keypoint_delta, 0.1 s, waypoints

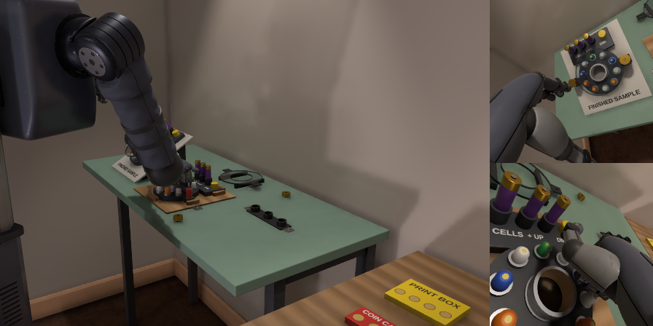R -184 504 1357, 17 99 0, 99 -17 -2, 0, tips 55 91 68, 20 42 64, 6 40 64, -10 38 58, -24 37 54. L -518 252 1527, 0 100 0, -66 1 -75, 96, tips 15 12 123, 21 -106 124, 4 -106 125, -13 -107 122, -28 -104 102. Base. Camera 526, 0 29 96, 100 -1 0

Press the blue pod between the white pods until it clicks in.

R500508500499500500499500500t500500500i500499500m500500500l500500500 L500500500 B500500500
